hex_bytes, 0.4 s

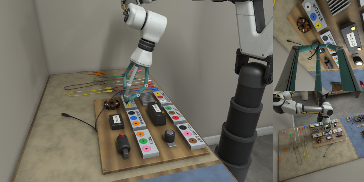R -35 383 712, -33 94 -9, 66 15 -74, 6, tips 0 -10 200, 7 4 198, -9 4 200. Base. Camera 474, 0 44 90, 100 0 0

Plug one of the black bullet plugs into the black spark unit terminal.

84984C83C800800800FA3800800800800800800800800800800800800
